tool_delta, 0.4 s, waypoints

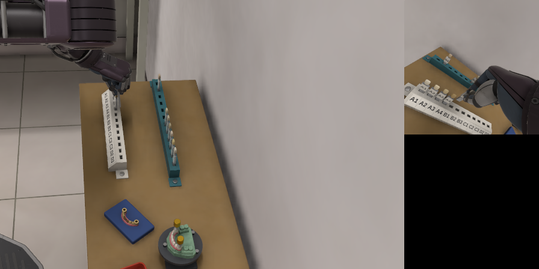R -98 805 938, 11 99 2, 99 -11 7, 0, tips 13 30 105, 14 42 105, 5 37 53, -8 35 48, -18 34 43. Base. Camera 908, 8 70 71, 99 -12 0

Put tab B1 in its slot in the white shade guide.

R498491523500500500500t501510497i502492497m500500500r500500500l500500500 B500500500
